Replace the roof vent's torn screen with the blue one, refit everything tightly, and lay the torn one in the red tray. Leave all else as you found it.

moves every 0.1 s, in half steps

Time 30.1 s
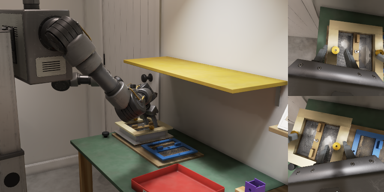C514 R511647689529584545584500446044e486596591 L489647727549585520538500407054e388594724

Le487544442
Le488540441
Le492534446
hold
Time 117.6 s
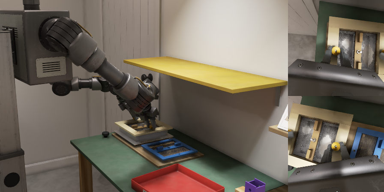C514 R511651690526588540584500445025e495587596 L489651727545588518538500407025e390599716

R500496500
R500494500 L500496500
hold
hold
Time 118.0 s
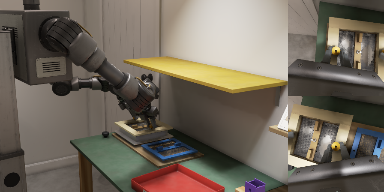C514 R511650690526588540584500445025e495587596 L489651727545588518538500407025e390599716

hold
R500492500 L500492500
R500484500 L500484500
R500476500 L499476498
R496476498 L498474497
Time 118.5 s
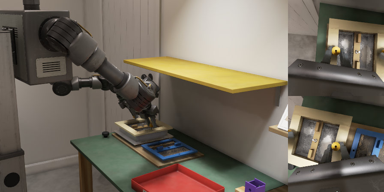C514 R511649690526588540584500445025e495586596 L489649727545588518538500407025e390599716

R478482488500496500500 L484482482500504500500
R459492476500492500500 L466492465500508500500
R435500461500488500500 L445500443500512500500
R416502450500486500500 L430502428500516500500e444542460
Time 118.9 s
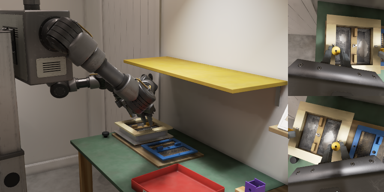C514 R504646686525588541586500449025e495588592 L484646721546588516534500406025e386603713

R402502444500482500500 L421502417500520500500e439546449
R399506441500480500500 L416504413500520500500e437544443
R400518443500480500500 L417514415500522500500e432536453
R409534447498480501500 L423530421499522503500e426524474
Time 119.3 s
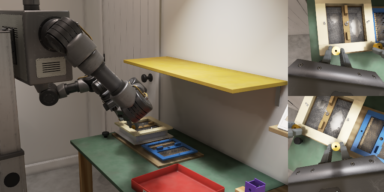C514 R486647675520587544592499460025e492594583 L468647706548587511521500402025e373611704

R430558461498478501500 L443556437499524503500e425506512
R457578478500480500500 L463576457498522501500e435494539
R482588490501482502500 L483590480500520500500e454490543
R495584496501486502500 L494586494499516498500e474492531
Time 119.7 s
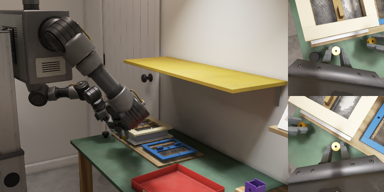C514 R475660669514588545596500472025e489598575 L460660696547588504507500400025e362611708

R502564499502490499500 L501570502500512500500
R502546499502494499500 L501550502
R500530500 L499532503
R500522500 L497524499
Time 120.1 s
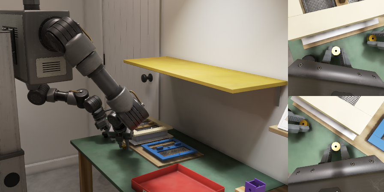C514 R476671669511588547597500477025e488598574 L460671696547588501502500400025e361610710

R500514500 L500514500
R501506502
hold
L500502500500502500500
